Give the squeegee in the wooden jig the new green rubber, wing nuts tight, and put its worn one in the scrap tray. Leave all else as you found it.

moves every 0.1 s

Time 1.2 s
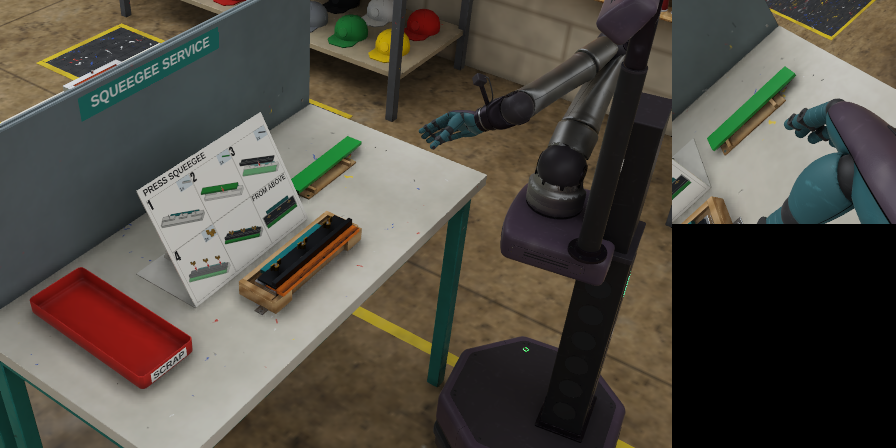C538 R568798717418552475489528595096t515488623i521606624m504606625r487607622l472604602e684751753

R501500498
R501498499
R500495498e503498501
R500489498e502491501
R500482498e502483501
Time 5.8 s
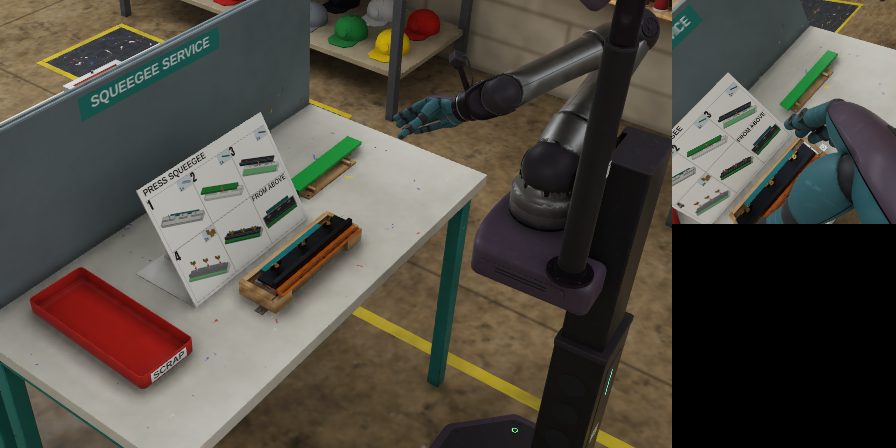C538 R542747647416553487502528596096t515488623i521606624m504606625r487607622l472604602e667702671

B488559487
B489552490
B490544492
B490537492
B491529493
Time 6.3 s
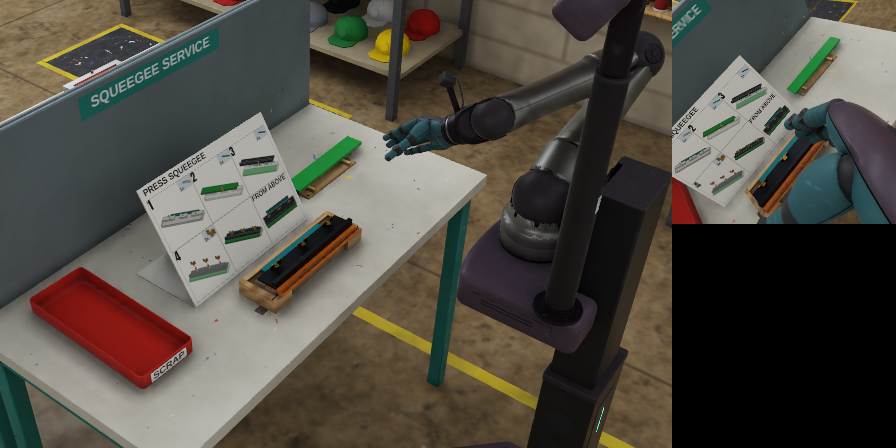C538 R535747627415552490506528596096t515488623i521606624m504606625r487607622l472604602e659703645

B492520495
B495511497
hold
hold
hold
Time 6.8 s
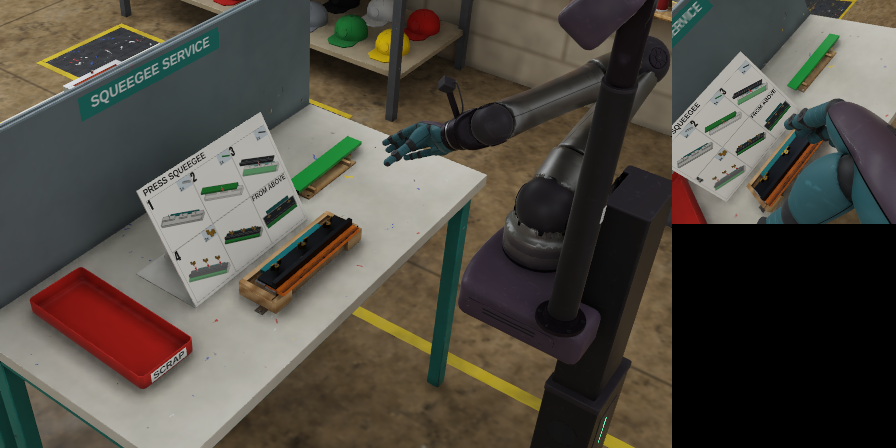C538 R535747624415552490506528596096t515488623i521606624m504606625r487607622l472604602e657702639

hold
hold
hold
hold
hold
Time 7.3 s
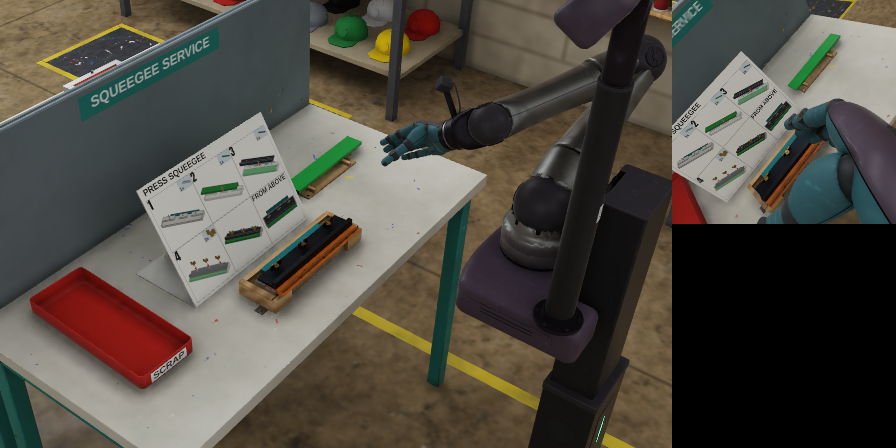C538 R534747624415552490506528596096t515488623i521606624m504606625r487607622l472604602e656702639

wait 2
Rr500499500
Ri501500500m501500500r500482501l500495503
Ri502500500r501452490l503467506
Ri502500500m502500500r502439461l507440489
Rr502458450l507444459
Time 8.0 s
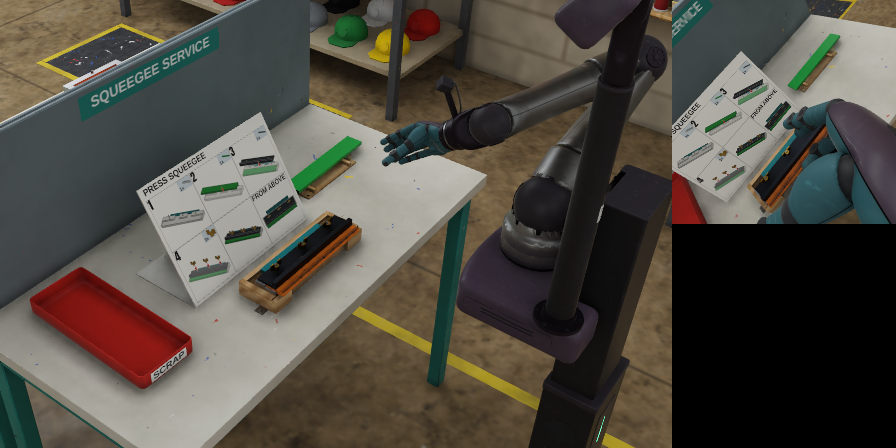C538 R534747624415552490506528596096t515488623i523605624m505606625r488555608l476566607e657702639

Rl502473455
Rr501498482l501496474
Rl500501491
Rr500500498l501500498
R501501500r500500498l501500498
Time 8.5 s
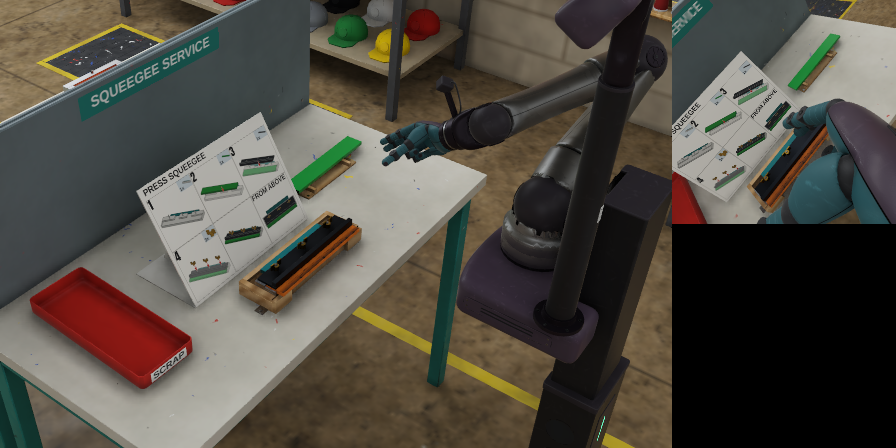C538 R534747624415552490506528596096t515488623i523606624m506606625r490540568l479539562e656702639

R501503500l500500498
R499505501500500499500l500500498
R498508502501499498500e491497505
R497510503501499497500e488496507
R496514504502499497500e485496508
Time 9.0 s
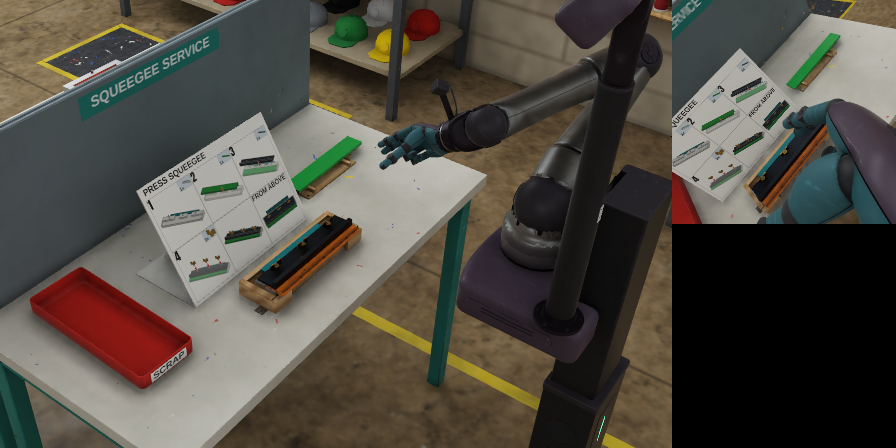C538 R533749624416554490506527596096t515488623i523606624m506606625r490540566l479539560e654701641

R495517504502499496500e482494508
R494520504503499495500e479492510
R494522505503499495500e476492509
R493525506504498494500e474491509
R494528506505497493500e471490509
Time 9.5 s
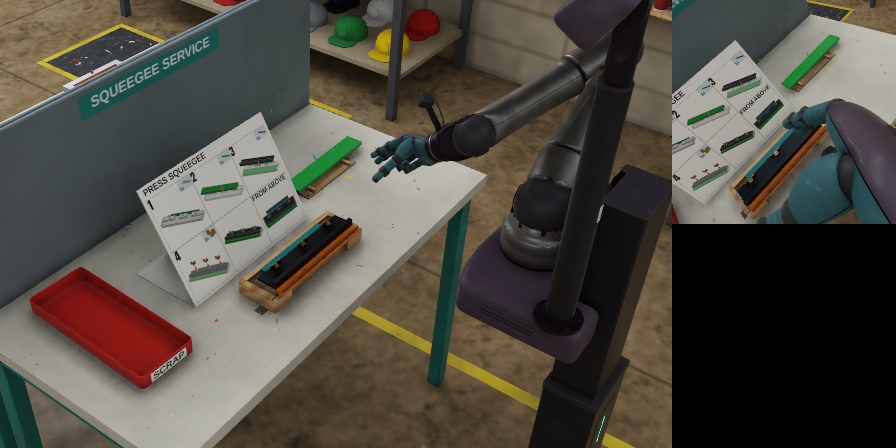C538 R530758627421560490506523597096t515488623i523606624m506606625r490540566l479539560e646698644

R494530505505497492500e468490509
R494532505506497492500e465489508
R495533506508496492500e463489506
R496534506509495491500e461488504
R498534507510494491500e460487502
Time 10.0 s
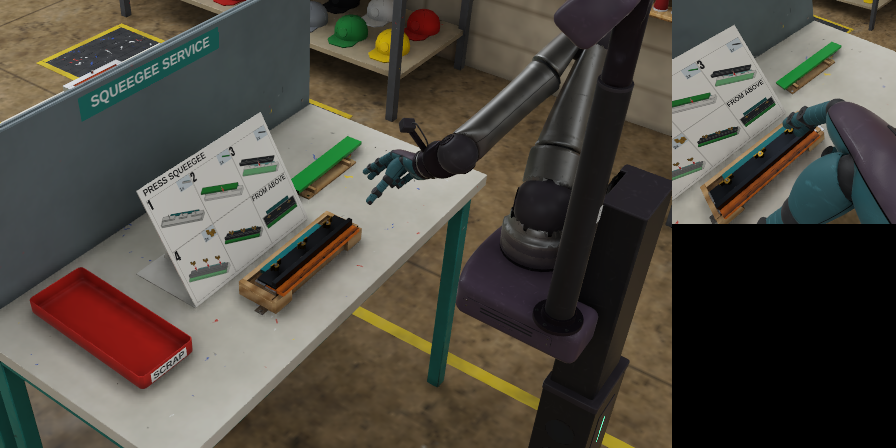C538 R527773630430571493501511599096t515488623i523606624m506606625r490540566l479539560e631694648

R499534507511494491500e458487500
R501534507511493491500e458487498
R502533507512493491500e457487495
R503530508513492491500e458487491
R504528510514491491500e458486488
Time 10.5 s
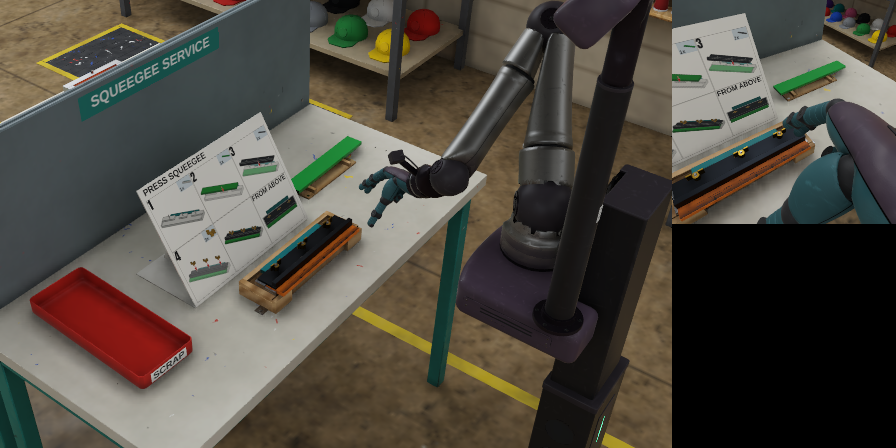C538 R527786633440580498492496600096t515488623i523606624m506606625r490540566l479539560e613689647

R505525510515490491500e459486486
R506522511515489492500e461486483
R507519511515489492500e463486480
R507515512514489493500e465486477
R508512512514488493500e467486476
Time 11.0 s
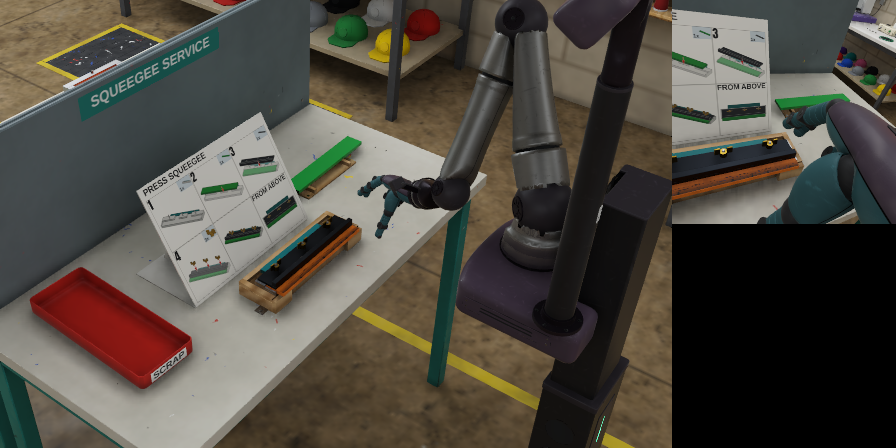C538 R530795638450586507474477594096t515488623i523606624m506606625r490540566l479539560e596684641

R507508512514488493500e470487474
R507505512514488493500e473488473
R507502512514488494500e475488472
R507500511513488495500e478489472
R507498511512489495500e480490472
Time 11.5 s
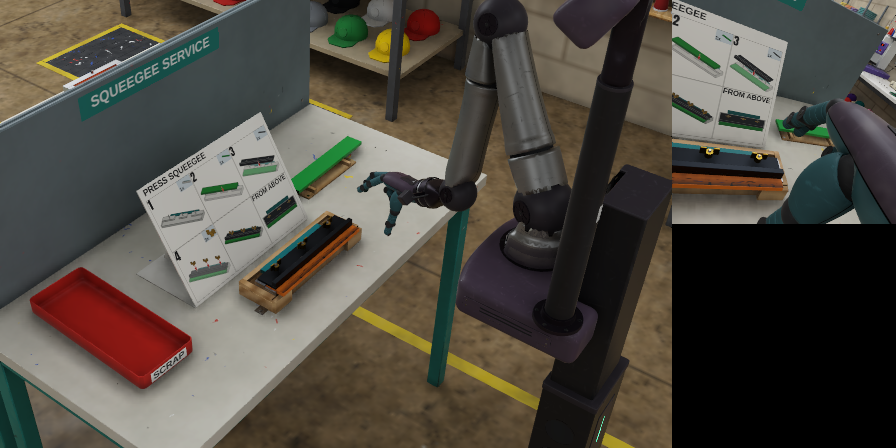C538 R532797643456588517453461579096t515488623i523606624m506606625r490540566l479539560e584679630

R506496510511490495500e484490472
R505494509511490495500e486490473
R505493508510490496500e489491474
R505493507509491496500e490492475
R505493507508492497500e493493477
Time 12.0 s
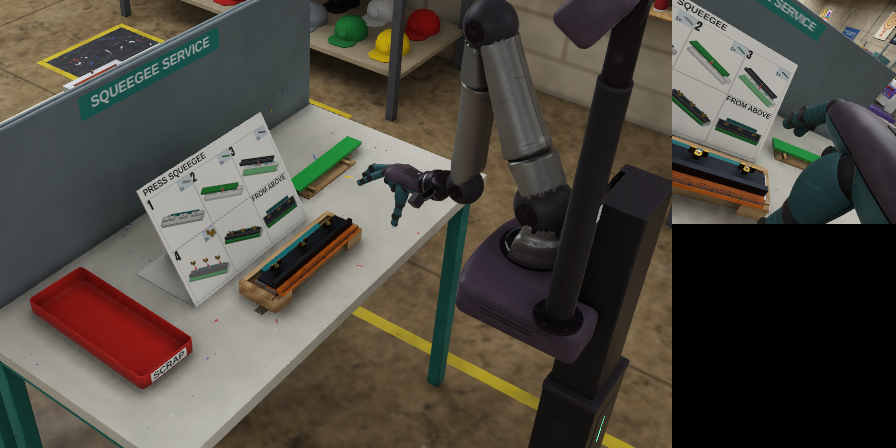C538 R534795647459588524441454566096t515488623i523606624m506606625r490540566l479539560e578676620

R505493506507493497500e494494479
R505493505506494498500e496494481
R504493504506494498500e497494482
R504494503505495498500e498495484
R504495503504496498500e499496487
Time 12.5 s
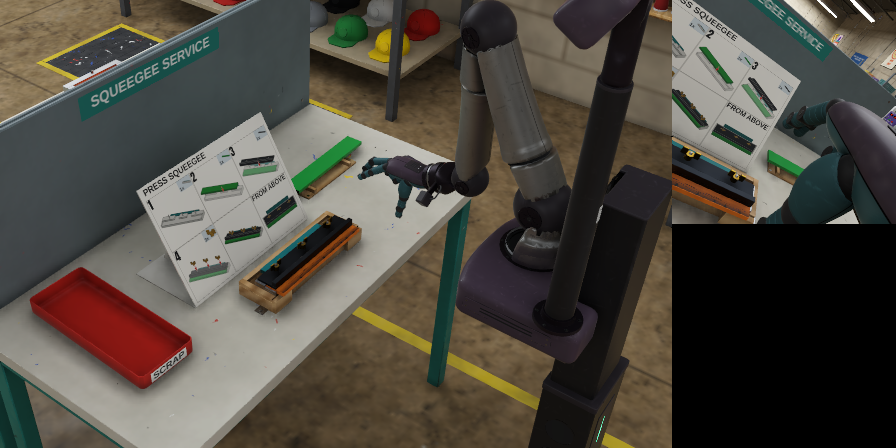C538 R535791649460587528433451555096t515488623i523606624m506606625r490540566l479539560e575674613

R503496502503497499500e500496489
R503497502502498499500e500497492
R502498501501498500500e501498494
R502499501501499500500
hold
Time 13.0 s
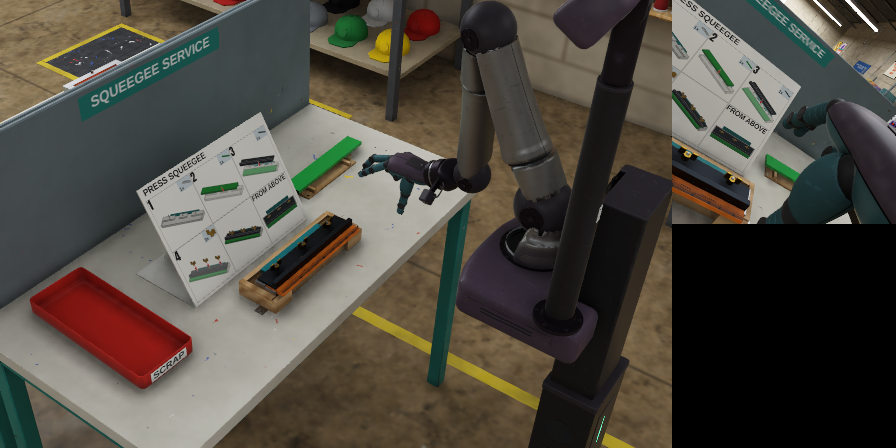C538 R536789650460587530430450551096t515488623i523606624m506606625r490540566l479539560e575673610

R502501500
hold
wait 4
R503502501
hold
hold
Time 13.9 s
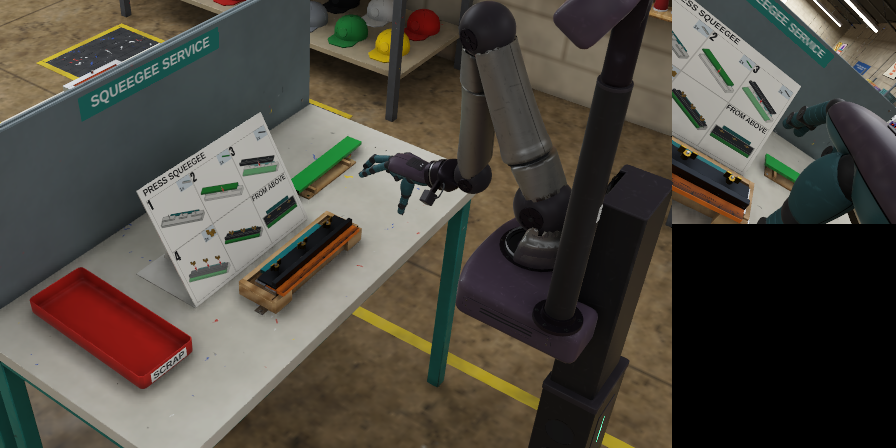C538 R536790650460587530430450551096t515488623i523606624m506606625r490540566l479539560e575673610

hold
R500503501t500501500i500499500m500499500
R492514506t500512501i500485501m500488500
R483526513499500499500
R476536518t500513501i501489500m500488500
R474539520499500498500t500504500m500495500
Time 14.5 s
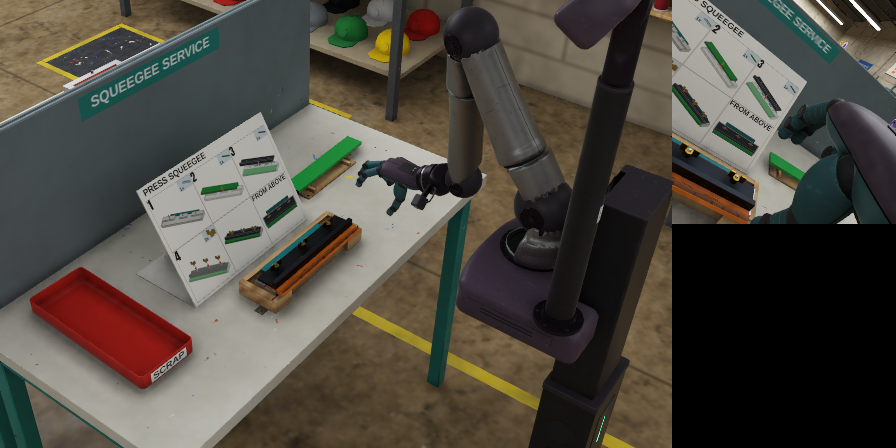C538 R532795653460587529430451552079t515499624i523591625m506595625r490540566l479539560e567680616

R475539520499500498500t500504500i500499500m500495500
R476536518t500508500i500496500r500500499l500501499
R484526513499500499500t500501500i500499500m501500500
Rt500499500i500501500m500499500
Rl500500501
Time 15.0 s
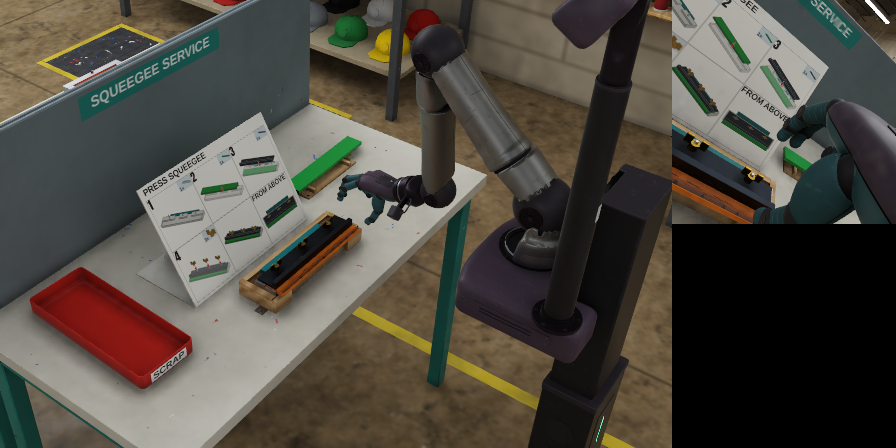C538 R522810660463588528429453552069t515505625i524588625m507590625r490540566l479539559e556691624

Rm500499500
Rr500500501
hold
hold
R491507514498500497500
